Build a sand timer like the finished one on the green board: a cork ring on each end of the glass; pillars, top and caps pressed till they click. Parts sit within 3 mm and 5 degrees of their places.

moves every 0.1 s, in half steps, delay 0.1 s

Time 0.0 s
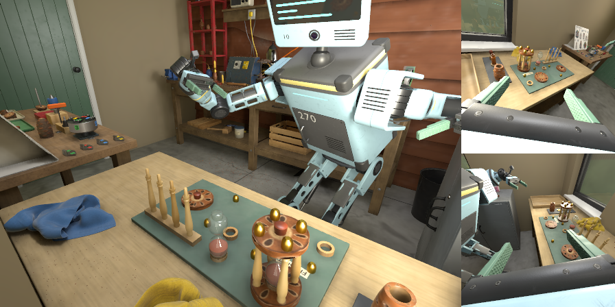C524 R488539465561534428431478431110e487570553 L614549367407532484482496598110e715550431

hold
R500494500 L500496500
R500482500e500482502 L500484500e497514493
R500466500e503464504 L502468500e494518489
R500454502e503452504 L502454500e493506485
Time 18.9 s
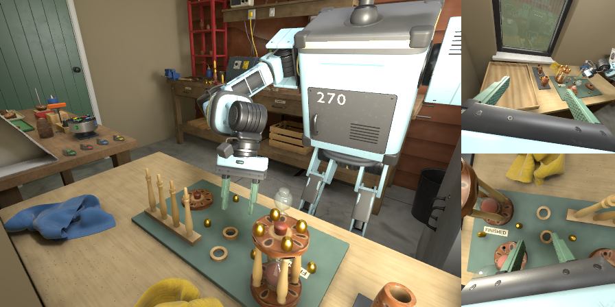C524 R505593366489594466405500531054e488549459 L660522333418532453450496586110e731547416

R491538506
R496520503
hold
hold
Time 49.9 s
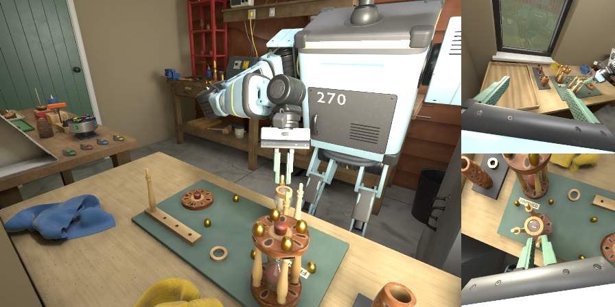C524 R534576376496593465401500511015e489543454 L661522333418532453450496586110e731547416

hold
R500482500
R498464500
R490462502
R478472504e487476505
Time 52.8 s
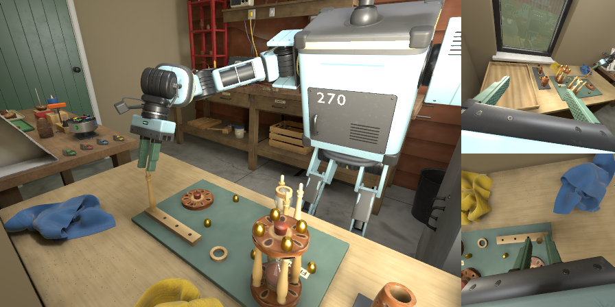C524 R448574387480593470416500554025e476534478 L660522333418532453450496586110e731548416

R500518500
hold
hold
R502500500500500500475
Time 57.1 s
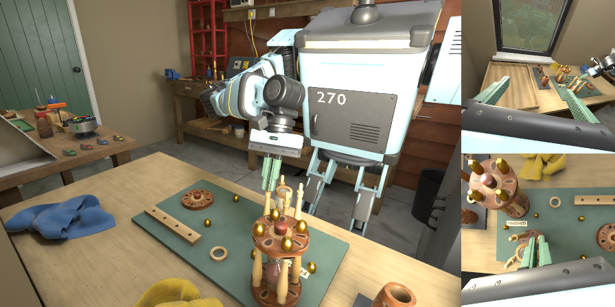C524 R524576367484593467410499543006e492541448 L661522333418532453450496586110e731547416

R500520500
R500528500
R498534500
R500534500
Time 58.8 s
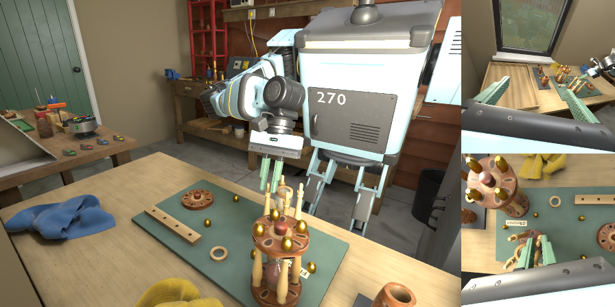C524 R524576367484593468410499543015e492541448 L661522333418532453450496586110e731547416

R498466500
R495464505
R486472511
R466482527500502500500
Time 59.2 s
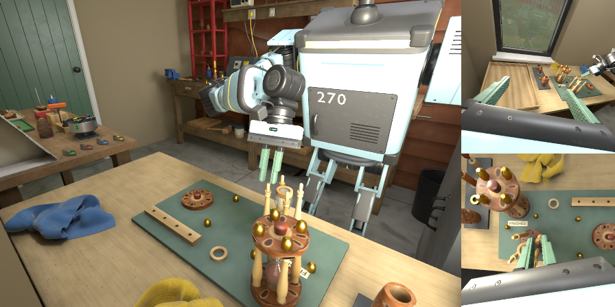C524 R523569368484593468410499543015e490538448 L661522333418532453450496586110e731547416

R447494543500502500525
R433512556
R426524561500502500500
R426536561502504500500
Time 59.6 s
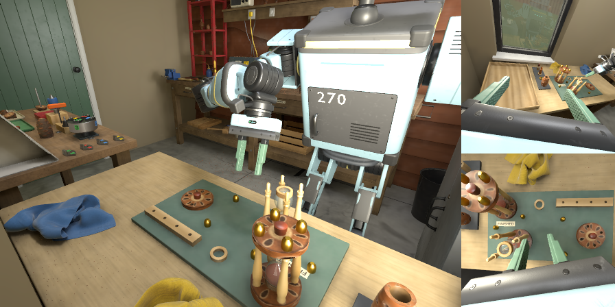C524 R509571379484593468410499544040e482539463 L660522333418532453450496586110e731547416

R430542558
R431548556502504498500
R433554554e482504579
R435558553502502500500
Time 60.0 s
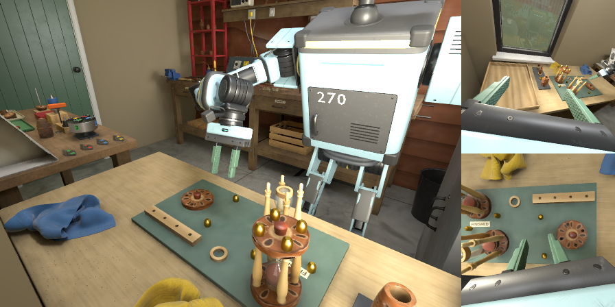C524 R494581392484594470412500547040e478541481 L661522333418532453450496586110e731547416

R436560551502504500500
R442560548
R447556543500502500500
R459542532
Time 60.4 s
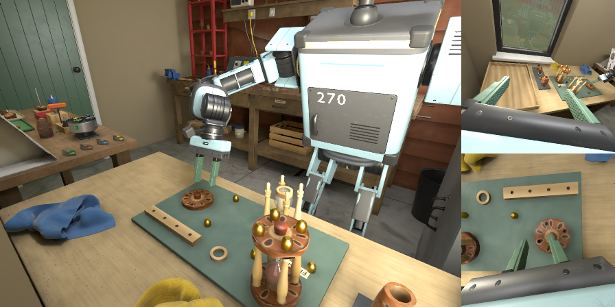C524 R481594402484594471413500549040e477542495 L661522333418532453450496586110e731548416

R475528521
R488514510
hold
hold
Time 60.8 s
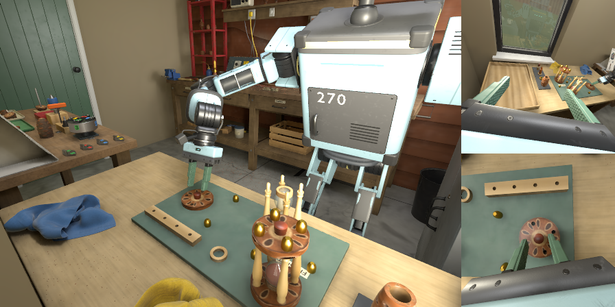C524 R477598405484594471413500549040e477543498 L661522333418532453450496586110e731547416

hold
R499516496
R499530494
R499534494
R498528498
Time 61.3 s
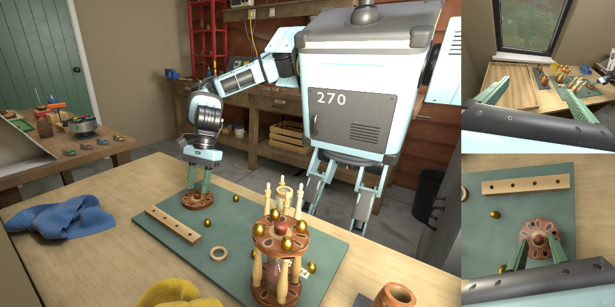C524 R477602404484594471413500549040e478545497 L660522333418532453450496586110e731547416

R500516500
hold
R500500500
R500500500500500500460
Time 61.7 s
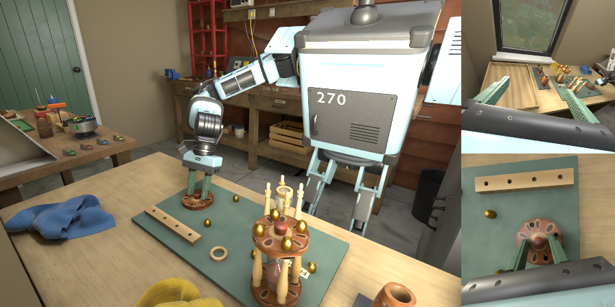C524 R477605404484594471413500549040e478546497 L661522333418532453450496586110e731547416

hold
hold
hold
hold
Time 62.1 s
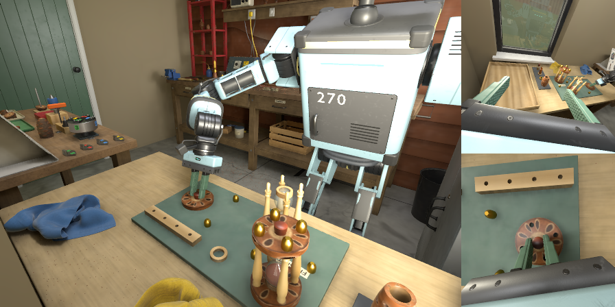C524 R477605404484594471413500549021e478546497 L661522333418532453450496586110e731547416

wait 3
R502484498
R507464495
R520444488500496500500
R535432479500492500500
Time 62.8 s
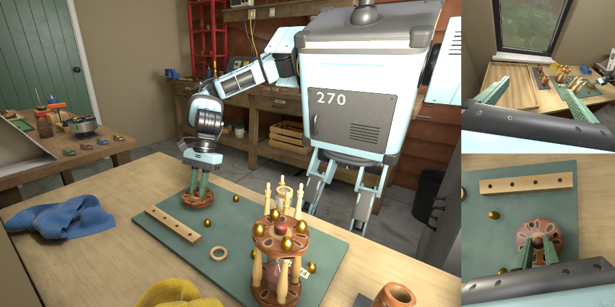C524 R478600403484594471412500548021e477544496 L660522333418532453450496586110e731547416

R543424471500490500500e491476465
R551422466502488500500
R556424463502486500500
R562430460500486500500
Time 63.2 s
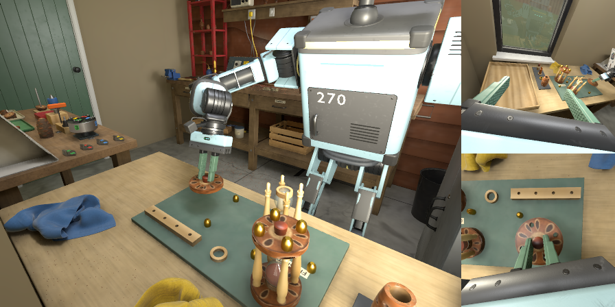C524 R488583397486594470409500541021e476539486 L660522333418532453450496586110e731548416

R565436459500486500500
R567440457500486500500
R572448452500486500500
R576458449500486500500
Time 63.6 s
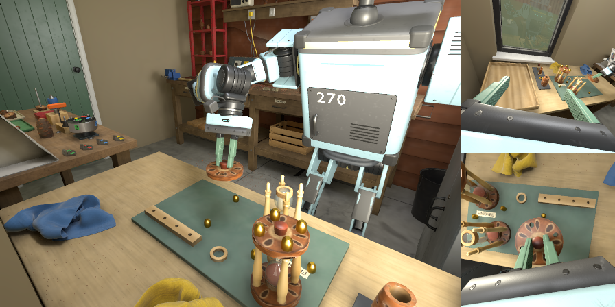C524 R502569388489594468405499531021e478536471 L660522333418532453450496586110e731548416

R574474449500488500500
R571486454500492500500
R554496465498494500500
R536502477
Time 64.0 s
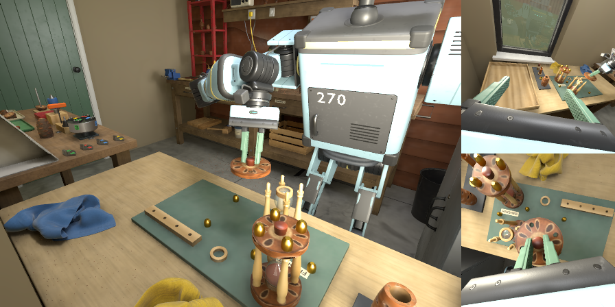C524 R518564377491594468403499523021e484535457 L661522333418532453450496586110e731547416

R516504489500500498500
hold
hold
hold
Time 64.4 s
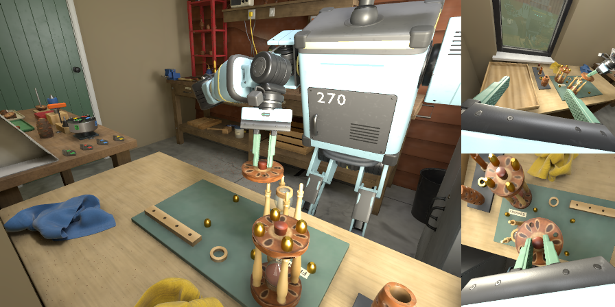C524 R522565375492594468403500523021e485535455 L660522333418532453450496586110e731548416

R513500491
R529500480
R541500472
R547502469
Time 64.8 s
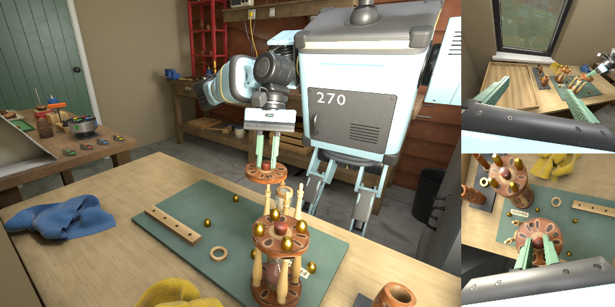C524 R526565372492594468403500523021e488535450 L660522333418532453450496586110e731548416

R540506474
R527510483
R515514491
R506520497
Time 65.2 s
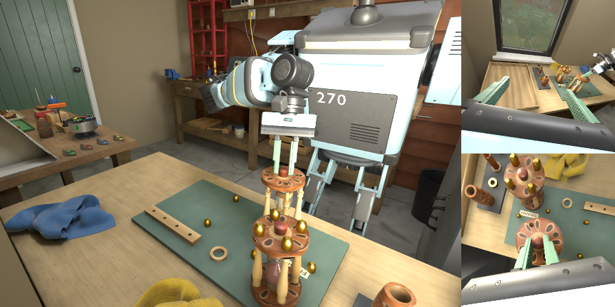C524 R533566367492594468403499523021e493536444 L661522333418532453450496586110e731548416

R502520500
R500520500
R500520500
R500518500
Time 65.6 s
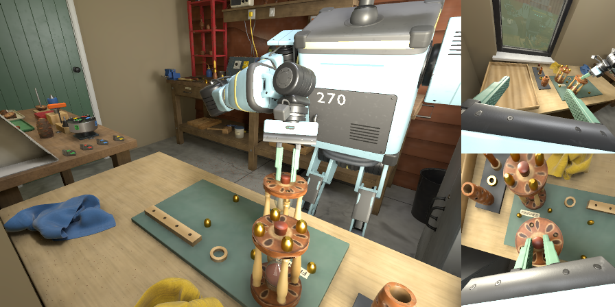C524 R534571367492594467403500523021e493539445 L661522333418532453450496586110e731548416

R500510500
hold
hold
R500512500
R500520500
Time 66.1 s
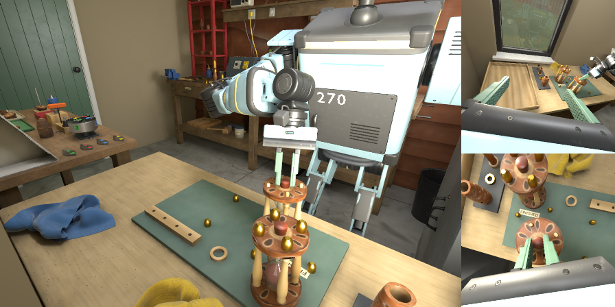C524 R534573367492594467403500523021e493539445 L661522333418532453450496586110e731547416

R500528500
R498536500
R498536500
hold
